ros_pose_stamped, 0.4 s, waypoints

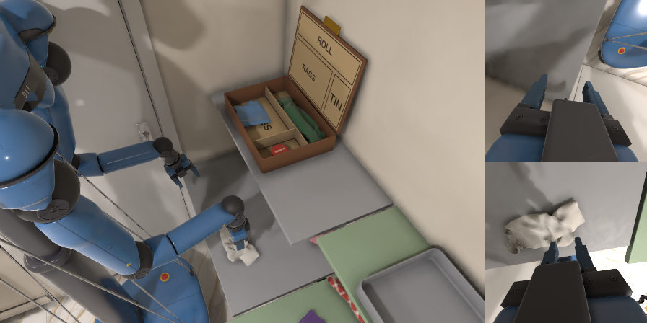R 436 -114 103, 1 -1 -100, 0 -100 1, 34. L 344 223 122, 26 0 -97, -96 -9 -25, 71. Base. Camera 303 -669 1196, 20 63 -75, 93 -36 -5
right_pose: {position: {x: 0.4363, y: -0.1139, z: 0.1027}, orientation: {x: 1.000, y: -0.002, z: 0.005, w: 0.005}}
right_gripper: {position: 0.0345}
left_pose: {position: {x: 0.3442, y: 0.2225, z: 0.1215}, orientation: {x: -0.731, y: 0.670, z: -0.094, w: 0.088}}
left_gripper: {position: 0.0710}
base: {forward: 0.0000, left: 0.0000, turn_left: 0.000}

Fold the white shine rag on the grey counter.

right_pose: {position: {x: 0.4366, y: -0.1276, z: 0.0978}, orientation: {x: 1.000, y: -0.002, z: 0.001, w: 0.001}}
left_pose: {position: {x: 0.3441, y: 0.2225, z: 0.1216}, orientation: {x: -0.732, y: 0.670, z: -0.094, w: 0.088}}
base: {forward: -0.0001, left: -0.0001, turn_left: 0.000}
